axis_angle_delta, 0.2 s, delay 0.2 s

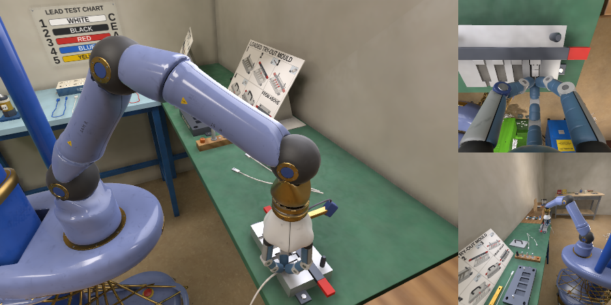R 512 -237 45, 1 -1 -100, -24 -97 1, 3, tips 0 -9 147, 8 5 146, -8 5 147. Base. Camera 387 -556 532, 7 83 -55, 99 -11 -4

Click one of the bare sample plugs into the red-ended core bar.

position: 0.7 0.2 -0.3; rotation: -0.18 0.67 0.72 0.1; gripper: 0.4; thumb: 0.0 -0.1 0.0; index: 0.0 0.0 0.0; middle: 0.0 0.0 0.0
